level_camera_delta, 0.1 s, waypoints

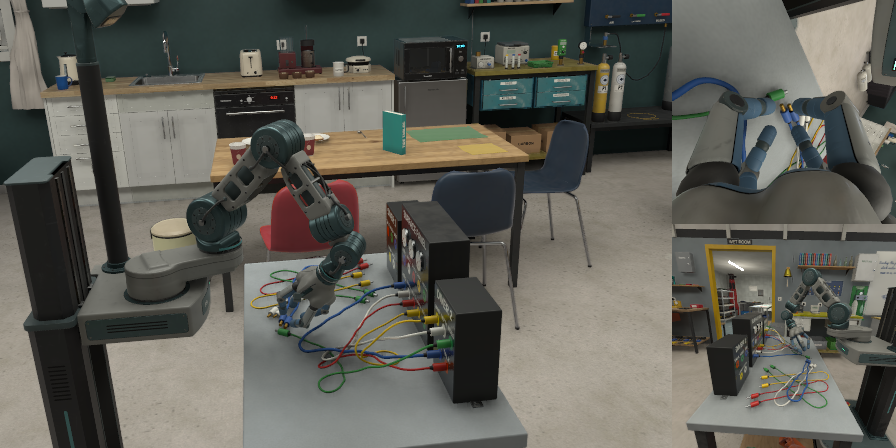R -129 794 1513, -53 78 35, -7 -45 89, 38, tips 0 -28 157, 28 0 157, 0 28 157, -29 0 158. Base. Camera 862, -1 35 94, 100 3 0

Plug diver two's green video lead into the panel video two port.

R487504500499500498501t500500500i500500500m500500500r500500501 B500500500
